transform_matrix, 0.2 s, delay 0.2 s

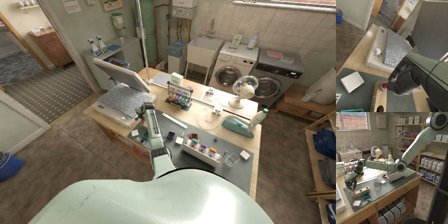R 483 549 125, 0 0 -100, 31 95 0, 0, tips 19 44 149, 22 67 151, 8 52 89, -13 48 80. Base. Camera 95 41 944, 54 33 -78, 53 -85 0
matrix: -0.949 0.314 -0.004 0.483 0.314 0.949 0.003 0.549 0.004 0.001 -1.000 0.125; gripper: 0.000; thumb: 0.019 0.044 0.149; index: 0.022 0.067 0.151; middle: 0.008 0.052 0.089; ring: -0.013 0.048 0.080
base: 0.000 0.000 0.000

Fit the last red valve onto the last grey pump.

matrix: -0.949 0.314 -0.004 0.485 0.314 0.949 0.003 0.550 0.004 0.001 -1.000 0.124; thumb: 0.020 0.050 0.148; index: 0.023 0.059 0.150; middle: 0.008 0.052 0.090
